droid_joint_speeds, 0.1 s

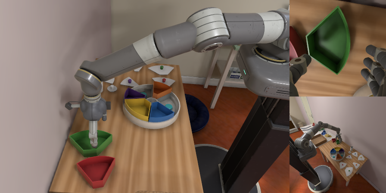R joints -39 79 -39 61 30 66 58, 712 237 90, -1 -1 -100, 20 -98 1, 117, tips 0 -71 176, 30 69 179, 0 69 179, -30 69 178. Torso joints 917. Camera 493 829 812, 4 -76 -65, -99 -13 9

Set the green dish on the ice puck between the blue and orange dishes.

[0.02, 0.13, -0.02, -0.30, -0.09, 0.12, 0.07, 0.22, 0.000, 0.000, 0.000, 0.000, 0.000, 0.000, 0.000, 0.000, 0.000, 0.000, 0.000, 0.000, 0.001]
